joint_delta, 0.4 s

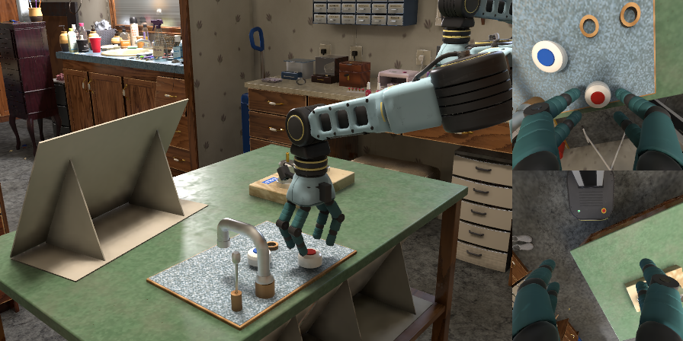R joints 101 7 -82 101 103 -97 5, 343 61 1085, 0 0 -100, 0 100 0, 112, tips 19 -66 131, 19 66 131, -19 66 131, -19 -66 131. L joints 84 133 -103 123 -96 73 -91, 185 532 903, 0 0 -100, 15 -99 0, 46, tips 19 31 131, 19 -31 131, -19 -31 131, -19 32 131. Torso joints 716. Base. Camera -618 1008 1356, 86 -40 -32, -43 -90 -3

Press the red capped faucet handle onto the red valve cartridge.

R500500500499500500500500 L497483467488484468508499i500500500m500500500r500500500 B500500500
